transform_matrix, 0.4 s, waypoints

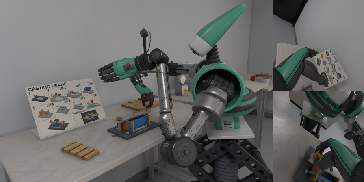R 408 -84 118, 0 -2 -100, -87 50 -1, 22, tips 15 26 124, 24 63 125, 6 64 125, -10 43 56, -22 42 50. L 465 253 373, 68 -70 -23, -69 -71 14, 96, tips 15 12 123, 21 -106 124, 4 -106 125, -13 -107 122, -28 -104 102. Base. Camera 127 1030 455, 29 -93 -21, -96 -29 -4
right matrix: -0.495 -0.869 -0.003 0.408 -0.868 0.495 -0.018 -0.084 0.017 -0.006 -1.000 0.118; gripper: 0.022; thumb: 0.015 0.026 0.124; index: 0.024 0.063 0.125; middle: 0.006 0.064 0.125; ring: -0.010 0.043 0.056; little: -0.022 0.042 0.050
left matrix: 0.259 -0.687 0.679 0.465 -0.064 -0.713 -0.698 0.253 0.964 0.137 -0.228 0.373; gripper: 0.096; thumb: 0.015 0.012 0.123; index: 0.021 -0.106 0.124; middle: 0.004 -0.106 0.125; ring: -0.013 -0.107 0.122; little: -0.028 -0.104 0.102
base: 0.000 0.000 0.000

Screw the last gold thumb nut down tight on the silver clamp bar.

right matrix: -0.495 -0.869 -0.003 0.409 -0.869 0.495 -0.018 -0.088 0.017 -0.006 -1.000 0.118; gripper: 0.007; thumb: 0.016 0.036 0.122; index: 0.023 0.057 0.123; middle: 0.006 0.058 0.123; little: -0.021 0.042 0.050
left matrix: 0.258 -0.687 0.679 0.465 -0.064 -0.714 -0.698 0.253 0.964 0.136 -0.228 0.373
